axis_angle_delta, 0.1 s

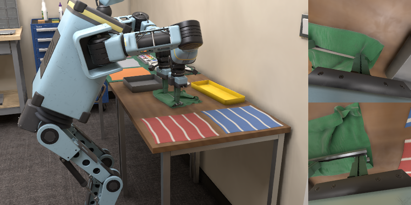R 442 -76 812, -1 5 -100, 12 -99 -5, 2. L 433 65 812, 1 -6 -100, -11 99 -7, 2. Base. Camera -146 -1612 1381, 28 90 -34, 95 -30 -1

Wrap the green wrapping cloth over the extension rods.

right position: 0.7 0.0 -0.1; rotation: 0.83 0.56 0.02 0.5; gripper: 0.1
left position: 0.6 0.0 0.0; rotation: -0.16 -0.42 0.89 0.1; gripper: 0.0
